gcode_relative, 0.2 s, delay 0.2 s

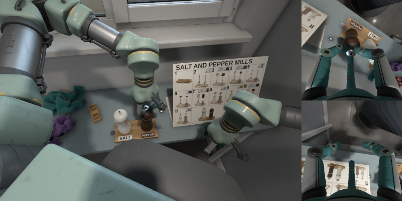R 365 -123 88, 0 0 -100, -15 99 0, 63, tips 0 -40 147, 34 20 147, -34 20 146. L 371 158 169, 1 1 -100, -100 3 -1, 18, tips 0 15 145, 16 -8 145, -13 -12 145. Base. Head 21 52. Camera 96 28 611, 57 22 -79, 37 -93 0

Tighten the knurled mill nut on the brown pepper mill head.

T2 G91 G1 X0.0 Y0.0 Z0.0 A0.0 B0.0 C0.0 S3.0
